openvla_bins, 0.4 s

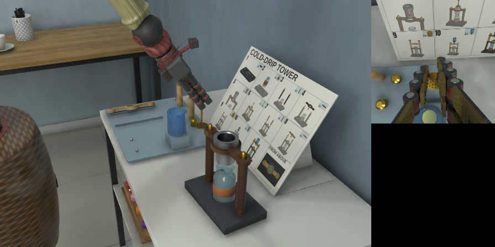R 49 -71 1185, 54 62 57, 35 45 -82, 13. Base. Camera 664, -2 -88 -48

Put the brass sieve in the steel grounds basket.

142 110 54 128 160 146 18 128 128 128
